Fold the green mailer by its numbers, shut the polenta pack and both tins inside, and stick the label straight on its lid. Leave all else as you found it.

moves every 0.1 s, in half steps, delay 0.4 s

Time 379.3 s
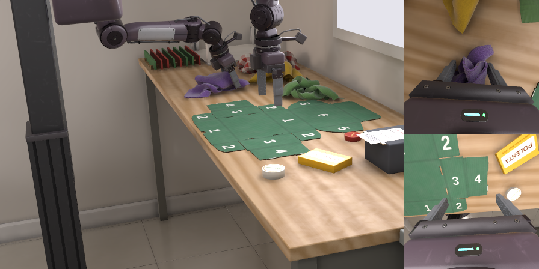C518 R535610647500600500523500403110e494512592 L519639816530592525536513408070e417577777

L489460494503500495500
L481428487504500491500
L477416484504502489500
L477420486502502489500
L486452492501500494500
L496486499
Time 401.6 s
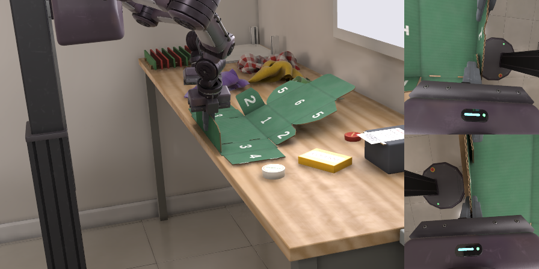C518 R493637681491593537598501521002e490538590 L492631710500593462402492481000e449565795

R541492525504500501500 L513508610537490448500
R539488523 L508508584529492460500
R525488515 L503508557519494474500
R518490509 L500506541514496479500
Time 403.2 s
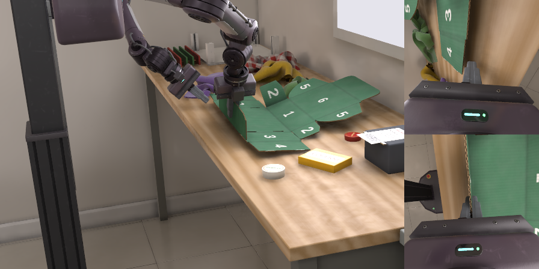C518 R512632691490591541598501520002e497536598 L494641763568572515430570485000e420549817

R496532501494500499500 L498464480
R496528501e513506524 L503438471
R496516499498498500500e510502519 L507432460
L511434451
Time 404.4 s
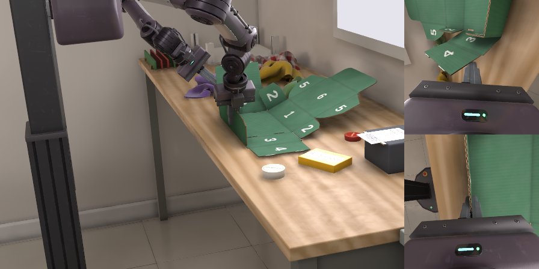C518 R512637691493592537598500520002e499538602 L504620744569571515430570485000e428553813

L490510490477508507500e428522506
L492510489477510507512e450506506
L498508478476510511500e482506499
L506508468475510519500
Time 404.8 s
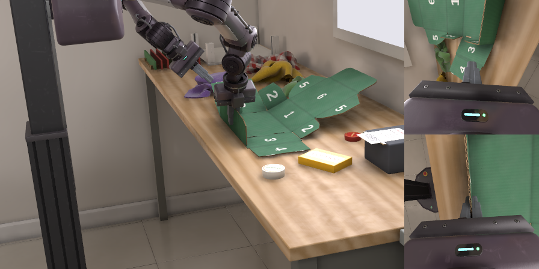C518 R512637691492592537598500520002e499538602 L499617739568573509429568483000e430551814

L509508464476510523500
L512506459474510525515
L524506443472512534500
L531510429472514546506
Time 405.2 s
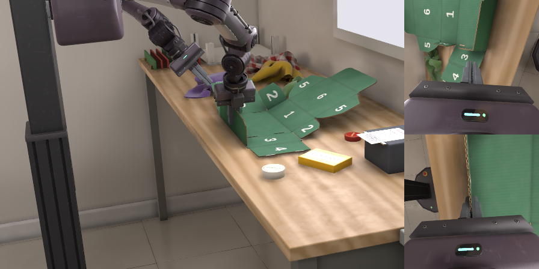C518 R512637691492592537598500520002e499538602 L498619734560579488421557476012e420555814

L532528423480512553500
L526550432491510551482
L513576453501508536500
L505582475504506522468
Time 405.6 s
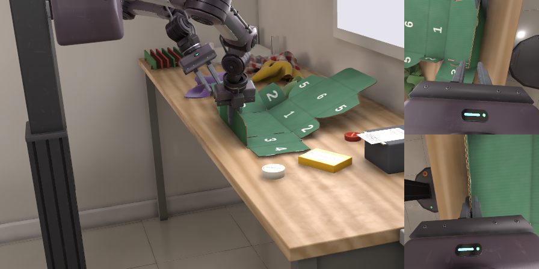C518 R512637691492592537598500520002e499538602 L502620724541586469410534474032e428559810

L498554492
L498518502
hold
L496502503
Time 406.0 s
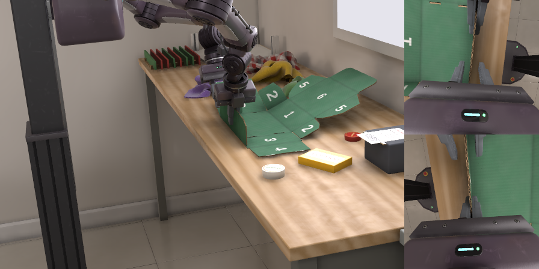C518 R512637691492592537598500520002e499538602 L508635711508592463402500480027e452567790

hold
hold
hold
hold
R497504496498500500525 L498504502
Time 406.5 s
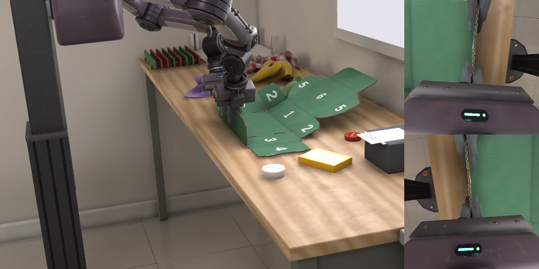C518 R512637691492592537598500520002e499538602 L508638711507593463402500480003e452568790

R497500496 L498508502
hold
R498498490
R507490460500502498500
R514486424501502494500
R517484407501502494500
R517484407501500494500
R519484409500500492500e450474440
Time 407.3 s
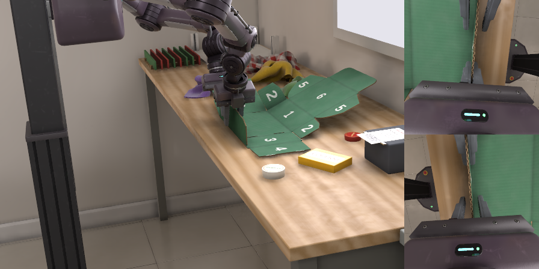C518 R512637689492593537598500520027e499538601 L508638711507593463402500480003e452568790

R520486415501502494500e454476452
R535492450e485490485
R553498490500500502500e522500520
R561500521499498504500
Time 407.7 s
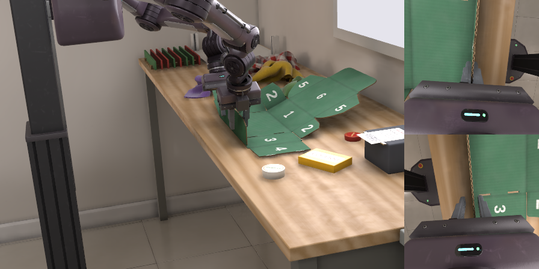C518 R516633666498593538598494519027e486532583 L508638711508593463402500480003e452568790

R558500536497498505500
R543500555497500507500
R530498570499500506500
R506500572499498506500
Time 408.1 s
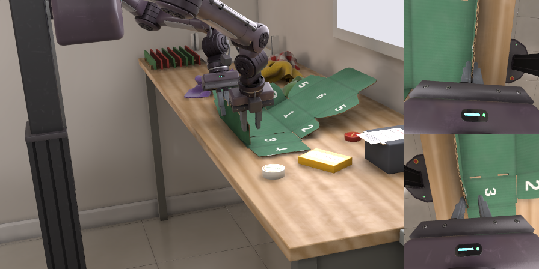C518 R527633661498592538598495519028e487531585 L508638711508593463402500479003e452567790

R485500568497498507500
R464500558497500507500e522504539
R450500546500500508500
R445500531500498508500
